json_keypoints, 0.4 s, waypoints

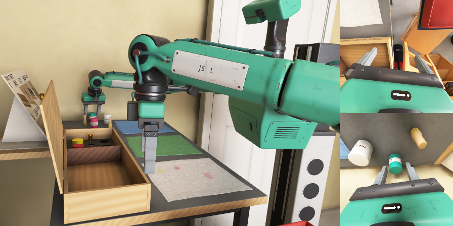R 766 -496 42, 15 -35 -93, 92 40 0, 53. L 526 398 150, 0 0 -100, 0 100 0, 110. Base. Camera 566 925 351, -15 -97 -20, -99 14 6
{"right": {"points": [748.3, -454.0, 153.4, 732.5, -510.4, 42.4, 799.9, -481.1, 42.3]}, "left": {"points": [526.4, 398.4, 270.5, 526.0, 463.3, 150.4, 526.1, 333.3, 150.6]}, "base": [0.0, 0.0, 0.000]}

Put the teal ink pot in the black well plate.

{"right": {"points": [747.6, -454.5, 150.3, 732.4, -510.9, 39.2, 799.4, -480.6, 39.0]}, "left": {"points": [526.1, 399.1, 269.8, 525.9, 464.0, 149.7, 526.0, 334.0, 149.8]}}
